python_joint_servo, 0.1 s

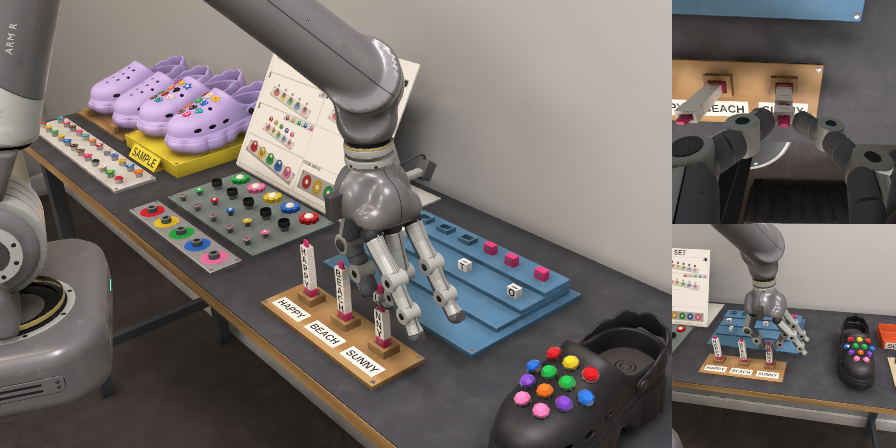R joints -7 14 -11 119 -11 54 47, 504 -29 99, 0 0 -100, 37 -93 1, 15, tips 0 -20 176, 30 113 167, 0 17 178, -30 111 167. Torso joints 693. Base. Camera 277 -920 666, 18 87 -45, 97 -23 -7
arm.servo_j([-0.114, 0.246, -0.196, 2.085, -0.192, 0.947, 0.821])
arm.gripper.move(0.015)
arm.move_thumb(0.000, -0.020, 0.176)
arm.move_index(0.030, 0.113, 0.167)
arm.move_middle(0.000, 0.017, 0.178)
arm.move_ring(-0.030, 0.111, 0.167)
torso.move(0.693)
base.move(0.000, 0.000, 0.000)

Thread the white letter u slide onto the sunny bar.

arm.servo_j([-0.111, 0.263, -0.194, 2.096, -0.175, 0.910, 0.827])
arm.gripper.move(0.000)
arm.move_thumb(0.000, -0.018, 0.175)
arm.move_index(0.030, 0.117, 0.164)
arm.move_middle(0.000, 0.013, 0.177)
